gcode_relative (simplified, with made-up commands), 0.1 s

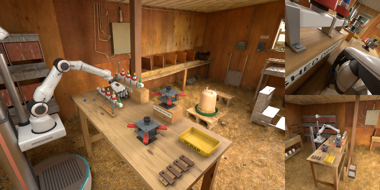R 768 -25 864, 18 1 -98, 28 -96 4, 6, tips 25 46 154, 25 85 156, 9 61 91, -14 58 82, -30 58 74. Base. Camera 76 -1236 1522, 56 72 -41, 79 -61 0

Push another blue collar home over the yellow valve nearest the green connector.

G91 G1 X-4.1 Y-1.8 Z11.7 A0.0 B0.0 C2.2 S0.0
M100 (thumb) 0.2 1.3 0.1
M100 (middle) 0.0 1.0 -0.3
